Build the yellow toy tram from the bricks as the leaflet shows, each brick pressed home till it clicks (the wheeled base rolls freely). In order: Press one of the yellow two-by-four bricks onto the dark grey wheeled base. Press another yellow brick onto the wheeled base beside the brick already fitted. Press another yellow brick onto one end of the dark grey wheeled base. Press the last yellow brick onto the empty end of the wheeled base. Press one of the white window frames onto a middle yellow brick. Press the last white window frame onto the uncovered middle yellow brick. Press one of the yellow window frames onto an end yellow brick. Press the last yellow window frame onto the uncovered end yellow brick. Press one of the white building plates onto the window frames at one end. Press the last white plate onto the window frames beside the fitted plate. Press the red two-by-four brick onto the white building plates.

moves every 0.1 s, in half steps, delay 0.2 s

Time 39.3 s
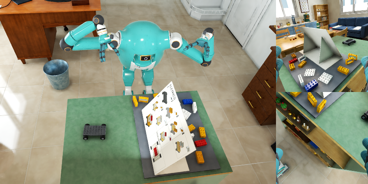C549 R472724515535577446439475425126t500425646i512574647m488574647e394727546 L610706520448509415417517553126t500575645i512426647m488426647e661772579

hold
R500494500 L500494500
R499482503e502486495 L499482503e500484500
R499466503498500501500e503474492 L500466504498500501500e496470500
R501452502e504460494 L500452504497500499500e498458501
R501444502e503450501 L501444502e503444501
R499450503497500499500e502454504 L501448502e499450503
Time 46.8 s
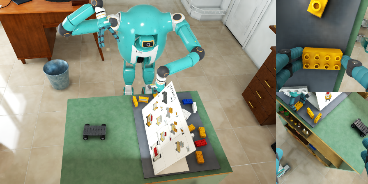C549 R472696515535577446439475424126t500425646i512574647m488574647e395700550 L553772476500600500473500596059t500538645i512462646m488462646e614710519

L500482500
L500464500
L500448500
L500440500
L500448500
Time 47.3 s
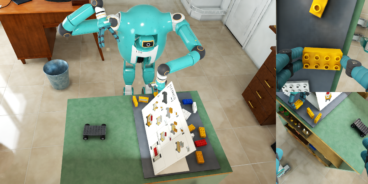C549 R472696515535577446439475424126t500425646i512574647m488574647e395700550 L553766476500600500473500596057t500537645i512463646m488463647e614708519

L500462500
L500480500
Lt500471492m500524494
hold
hold
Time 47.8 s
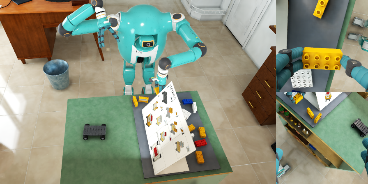C549 R472696515535577446439475424126t500425646i512574647m488574647e395700550 L553756476500600500473500596057t500538645i512463646m488463647e614702519

L501478508497490499500
L506452519494478500500
L509428533489464505500
L511414543486452508500
L514410546487448510500
L516418550487448512500
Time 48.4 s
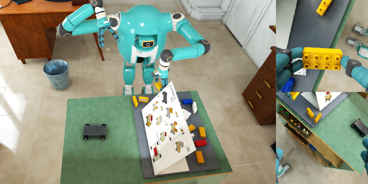C549 R472696515535577446439475424126t500425646i512574647m488574647e395700550 L554744481498600494454505589057t500538645i512463646m488463646e619697520

L517440562487450512500
L520466570486452512500
L516494556484464513500
L511510537485478510500
L506510519491490506500
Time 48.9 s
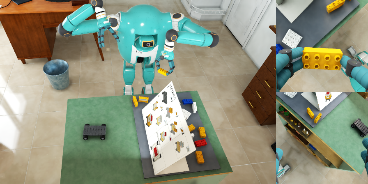C549 R472696515535577446440475424126t500425646i512574647m488574647e395700550 L558728497494597477419508558057t500538645i512463646m488463646e632688528

hold
hold
hold
hold
B501500495
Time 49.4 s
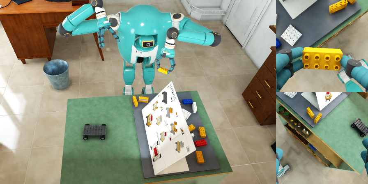C549 R472696515535577446439475424126t500425646i512574647m488574647e395700550 L559730500492595471415508551057t500538645i512463646m488463646e636689531

B503501487
B506502477
B508503468
B511503459
B513503451
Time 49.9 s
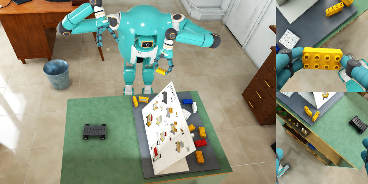C549 R468696516533577445436475428126t500425646i512574647m488574647e394700554 L555730497490595471417508556057t500538645i512463646m488463646e634689526

B514504444
B515504438
B517504432
B519505427
B520505424
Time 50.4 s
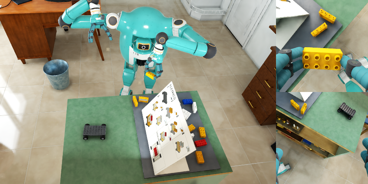C549 R455696523520577439422475442126t500425646i512574647m488574647e390700573 L536730486485595474431508572057t500538645i512463646m488463646e620689500

B520505421
B520505420
L499500503 B520505420
B520505422
B519505423
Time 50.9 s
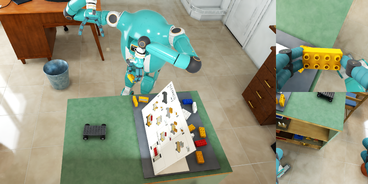C549 R439696537502576436409475468126t500425646i512574647m488574647e392700604 L505730478478595480455508589057t500538645i512463646m488463646e590689466

B519504426
B518504431
B516504436
B514504442
B513504449
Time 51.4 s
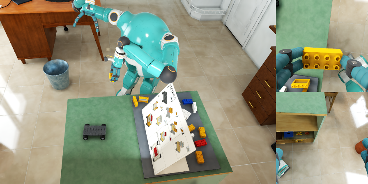C549 R428696554484577438403475495126t500425646i512574647m488574647e402700632 L475730479473595487481508598057t500538645i512463646m488463646e553689444

B511503457
B509502466
B506502475
B504502484
B501501493
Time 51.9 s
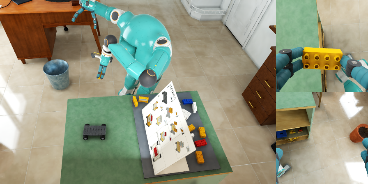C549 R423696565473577441404475511126t500425646i512574647m488574647e412700648 L458730483471595491498508600057t500538645i512463646m488463646e526689435

hold
hold
hold
hold
hold
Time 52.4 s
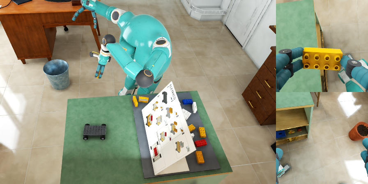C549 R424696567472577442404475513126t500425646i512574647m488574647e414700650 L456730484471595492500508600057t500538645i512463646m488463646e522689434

hold
hold
L499492477503486501500
L499484451505472502500
L500482426508458503500
L502486409509448505500
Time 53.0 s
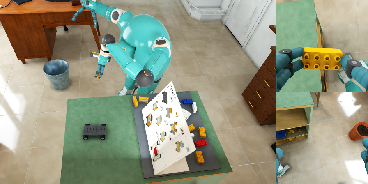C549 R423696567472577442404475513126t500425646i512574647m488574647e414700650 L456729482471595492496508600057t500538645i512463646m488463646e523688434

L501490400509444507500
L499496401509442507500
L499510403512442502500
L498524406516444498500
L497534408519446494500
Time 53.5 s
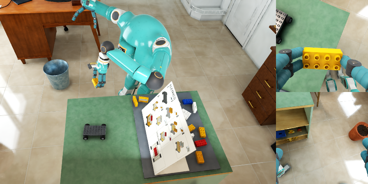C549 R424696567472577442404475513126t500425646i512574647m488574647e414700650 L456726458472595486450498587057t500538645i512463646m488463646e536688430

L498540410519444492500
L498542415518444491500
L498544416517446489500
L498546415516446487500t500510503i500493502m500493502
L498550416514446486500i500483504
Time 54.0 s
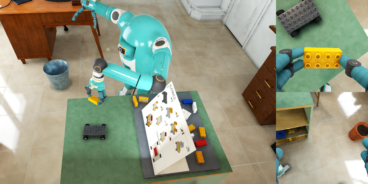C549 R424696567472577442404475513126t500425646i512574647m488574647e414700650 L456735433484598491413490548034t500525643i512473645m488473645e538693429

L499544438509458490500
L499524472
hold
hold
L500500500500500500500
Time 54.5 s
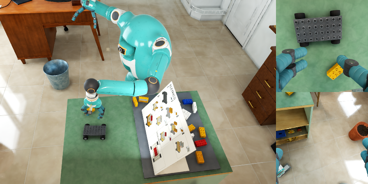C549 R423696567472577442404475513126t500425646i512574647m488574647e414700650 L456746416496600498401496510049t500534645i512467646m488467647e531697431

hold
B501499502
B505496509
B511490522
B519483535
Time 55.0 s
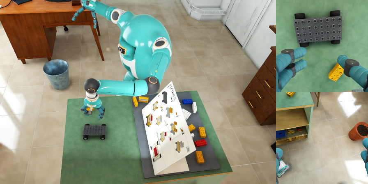C549 R423696567472577442404475513126t500425646i512574647m488574647e414700650 L456746415496600498401496509051t500534646i512467646m488467647e531697431

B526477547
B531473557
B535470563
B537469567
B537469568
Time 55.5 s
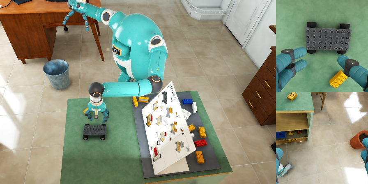C549 R409696553481577439403475499126t500425646i512574647m488574647e388700634 L463746408496600497400496495051t500534646i512467646m488467647e535697434

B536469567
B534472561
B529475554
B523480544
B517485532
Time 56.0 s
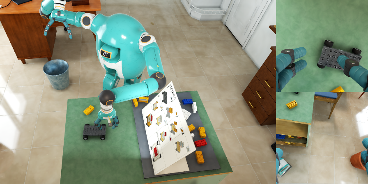C549 R389696524497577436406475475126t500425646i512574647m488574647e348700597 L477746397497600496405496471051t500534646i512467646m488467647e541697440

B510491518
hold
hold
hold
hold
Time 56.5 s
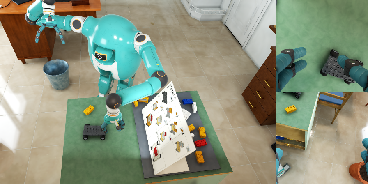C549 R382696510504577436410475465126t500425646i512574647m488574647e335700579 L484746393498600496408496461051t500534646i512467646m488467647e543697443

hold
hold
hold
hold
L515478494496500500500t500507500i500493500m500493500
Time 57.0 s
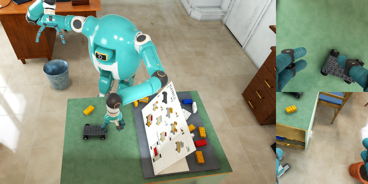C549 R383696511503577436410475465126t500425646i512574647m488574647e335700579 L484746393498600496408496461051t500534646i512467646m488467647e543697443

L530454488491498499500t500514500i500487500m500486500
L548432480485498500500t500512500m500488500
L559422476480498499500
L567416473478496500500
L567416473478498500500
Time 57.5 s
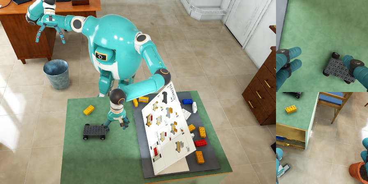C549 R383696511503577436410475465126t500425646i512574647m488574647e335700579 L490737391498599490408494460072t500545646i512457647m488456647e548693444

L567418473478498500500
L572420475480496499500
L578426479482496499500
L584434483482496499500
L592442488484496498500
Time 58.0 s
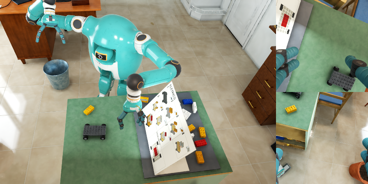C549 R383696511503577436410475465126t500425646i512574647m488574647e335700579 L509714383498595470410486460076t500547646i512454646m488454647e560683450

L597450495488496496500
L601460500491496495500
L606470505493494494500
L606480511495494493500
L608488517497494493500
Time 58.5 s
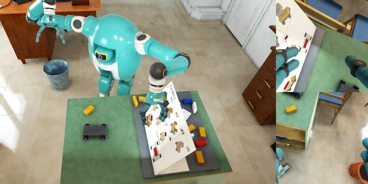C549 R383696511503577436410475465126t500425646i512574647m488574647e335700579 L534699380502591458411483459076t500547646i512454646m488454647e572678460

L607494519498494494500
L606500522500494494500
L607506524503494492500
L603514525504494494500
L602524528507494495500
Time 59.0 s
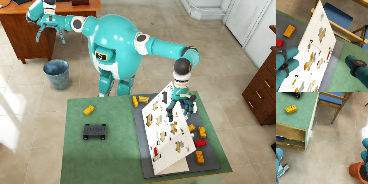C549 R383696511504577436410475465126t500425646i512574647m488574647e335700579 L564696385510589456412487454076t500547646i512454646m488454647e584675473

L598534534509496496500
L587550538513496499500
L573564542516496502500
L554578543519496505500
L535588544523498508500
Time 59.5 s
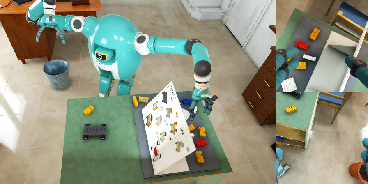C549 R383696511504577436410475465126t500425646i512574647m488574647e335700579 L591705393515592463414494449076t500547646i512454646m488454647e591672486

L517596543523500510500
L506600541524500512500
L499600541526500511500
L497600540524500512500
L499598535519500510500
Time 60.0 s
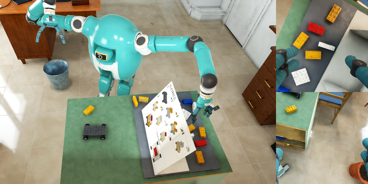C549 R383696511503577436410475465126t500425646i512574647m488574647e335700579 L600729406508598483415498447076t500547646i512454646m488454647e593672490

L499592529514500507500
L498576522508500503500
L501554513504500500500
L500528506
hold
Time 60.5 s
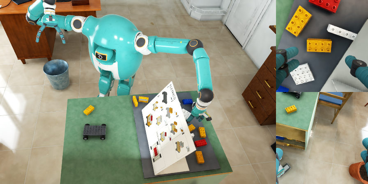C549 R383696511503577436410475465126t500425646i512574647m488574647e335700579 L599754415500600499415500447076t500547646i512454646m488454647e593675487

hold
hold
hold
L504518498
L508538499
L506552500500498500500
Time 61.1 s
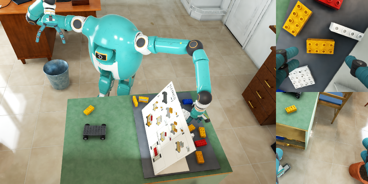C549 R383696511503577436410475465126t500425646i512574647m488574647e335700579 L599758416500600500415500447076t500547646i512454646m488454647e593676487

L504556498
L500546500
L500526500
L500512500
hold
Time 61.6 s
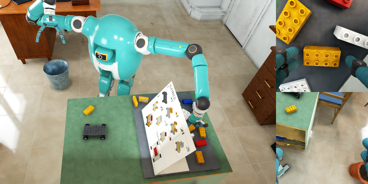C549 R383696511503577436410475465126t500425646i512574647m488574647e335700579 L600770416500600500416500446076t500547646i512454646m488454647e593680483

hold
hold
Lt500491500i500509500m500508500
Lt500488500i500512500m500512500
L499500503t500497500i500502500m500502500
Lt500492499i500506499m500506499
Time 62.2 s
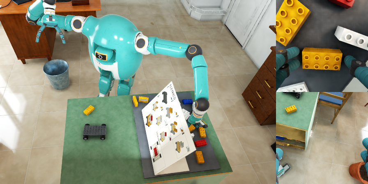C549 R383696511503577436410475465126t500425646i512574647m488574647e335700579 L600772416500600500416500446069t500543646i512458647m488457647e593680483

L500500500t500482496i500514498m500514498
Lt500470492i500523496m500523496
Lt500471492i500523496m500523496
Lt500469491i500525495m500525495
hold
hold
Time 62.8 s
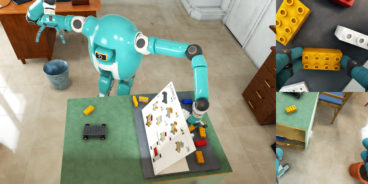C549 R383696511503577436410475465126t500425646i512574647m488574647e335700579 L600772416500600500416500446057t500537645i512463646m488463646e593680483

L500490500
L500474500
L500456500
L501444502
L501442502
L500452500
L500470500
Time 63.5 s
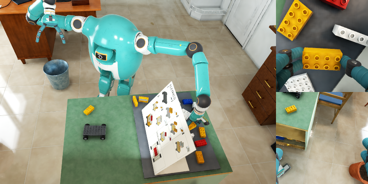C549 R383696511503577436410475465126t500425646i512574647m488574647e335700579 L600763416500600500416500446057t500537645i512463646m488463646e593677485

hold
hold
hold
L492486481497502499500
L489466461495502498500
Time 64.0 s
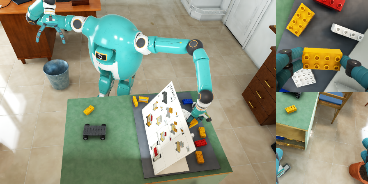C549 R383696511503577436410475465126t500425646i512574647m488574647e335700579 L600756416500600500416500446057t500537645i512463646m488463646e593675487

L500438457491504493500
L515412462484506487500t500470492i500524495m500524495
L520398464479508485500
L522398463479508485500
L519400462481508484500
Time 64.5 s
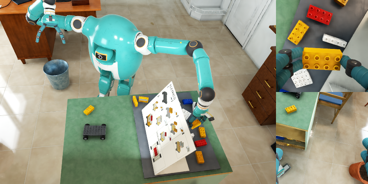C549 R383696510503577436410475465126t500425646i512574647m488574647e335700579 L601744407505600492414501449057t500537645i512463646m488463646e592675486

L515400462481508486500
L502400462481508486500
L485402463481508486500
L459412463483510490500
L436426465484512493500
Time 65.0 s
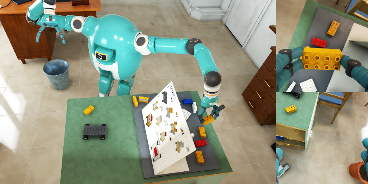C549 R383696511503577436410475465126t500425646i512574647m488574647e335700579 L605715396517595473411504455057t500537645i512463646m488463646e592673486

L415444472488512498500
L401462480492510501500
L395478486495510504500
L390488491496510506500e482502473
L389494493499508507500
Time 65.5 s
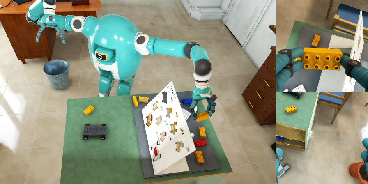C549 R383696511503577436410475465126t500425646i512574647m488574647e335700579 L586697388518589459407503464057t500537645i512463646m488463646e588675479

L389498493499508509500
L389504493499510509500
L390506495500510506500
L392510499502508506500
L390516501503508507500
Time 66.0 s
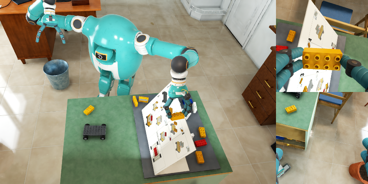C549 R383696511503577436410475465126t500425646i512574647m488574647e335700579 L556695386509589456404496472057t500537645i512463646m488463646e582677470

L392524505507508506500
L395532508508508503500
L396540510510508503500
L399546511512508502500
L402550514513508501500e450514466
